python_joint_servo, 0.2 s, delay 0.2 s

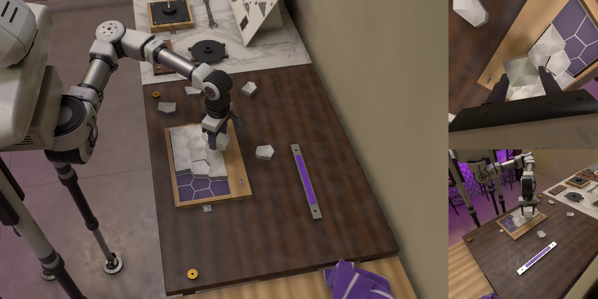R joints -80 97 87 121 82 88 -9, 629 134 86, -1 -1 -100, -53 -85 1, 60. Torso joints 637. Base. Camera 574 -752 1154, 5 62 -78, 100 -8 0
arm.servo_j([-1.400, 1.701, 1.526, 2.114, 1.426, 1.540, -0.158])
arm.gripper.move(0.060)
torso.move(0.637)
base.move(0.000, 0.000, 0.000)

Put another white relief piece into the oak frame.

arm.servo_j([-1.194, 1.671, 1.532, 2.208, 1.452, 1.537, 0.279])
arm.gripper.move(0.050)
